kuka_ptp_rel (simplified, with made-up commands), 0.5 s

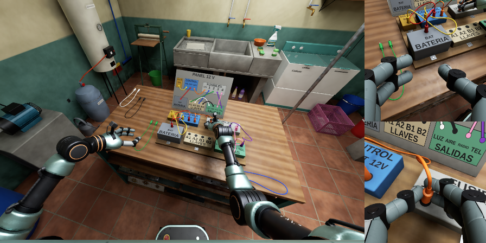R joints 21 -4 70 0 -35 77, 721 -187 89, 82 6 -56, 16 -98 12, 3, tips 0 -10 144, 12 7 146, -12 13 147. L joints -9 44 127 59 -54 73, 497 224 241, 63 -52 -58, -64 -77 0, 32, tips 0 25 145, 12 -24 147, -12 -24 146. Torso joints 837. Base. Head 0 48. Camera 131 1 747, 67 0 -74, 0 -100 0

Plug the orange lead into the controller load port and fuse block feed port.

R: PTP_REL {A1 0.47, A2 0.19, A3 -3.10, A4 0.27, A5 2.53, A6 -0.07}
R: GRIP(0.0)
L: PTP_REL {A1 0.48, A2 -0.66, A3 -0.35, A4 -0.10, A5 -0.66, A6 -0.37}
L: GRIP(32.6)
